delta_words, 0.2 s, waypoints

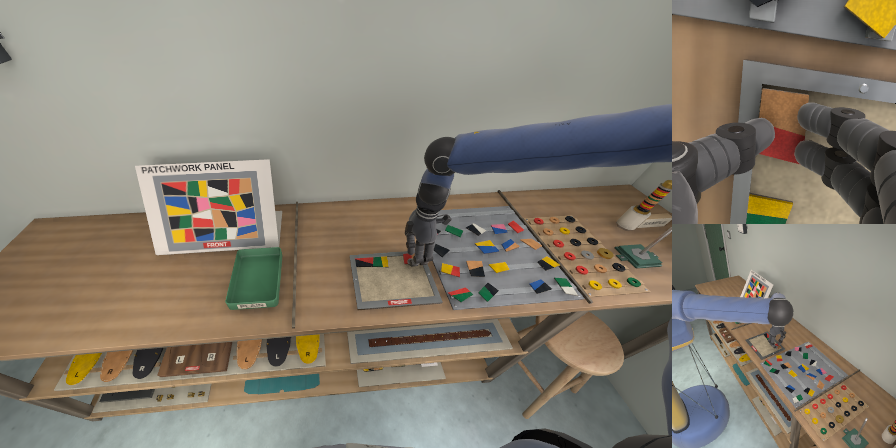R 251 691 549, 0 100 0, 17 0 -99, 16, tips 0 -19 177, 15 19 178, -15 20 178. Base. Head -5 45. Camera 724, 0 71 71, 100 0 0

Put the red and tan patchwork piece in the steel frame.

R down 3 tipaway 0 close 14t500510496i500492497m500492497 B500500500
